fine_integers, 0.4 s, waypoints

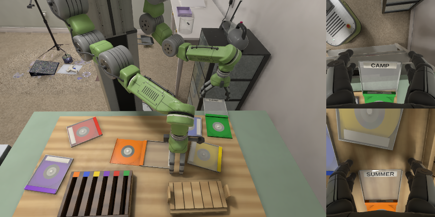R 636 -46 25, 3 4 -100, 80 -60 0, 126, tips 18 -72 147, 18 71 147, -18 71 147, -18 -72 147. L 455 337 25, -4 3 -100, 60 80 0, 126, tips 18 72 146, 18 -71 147, -18 -71 147, -18 72 147. Base. Camera 864 -283 662, -55 38 -75, 53 85 4
63627,-4594,2495,-27866,-13968,-659,12610,1816,-7176,14683,1842,7108,14729,-1842,7148,14700,-1842,-7167,14679,45465,33696,2540,-9783,-29314,-233,12610,1820,7181,14643,1842,-7128,14671,-1842,-7130,14667,-1842,7164,14693,0,0,0

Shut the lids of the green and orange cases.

63605,-4588,1652,-27811,-14103,-704,11458,1816,-6676,14683,1842,6208,14729,-1842,6251,14698,-1842,-6281,14675,45411,33713,1695,-9789,-29282,-161,11628,1820,6581,14643,1842,-6628,14671,-1842,-6630,14667,-1842,6164,14693,15,38,2
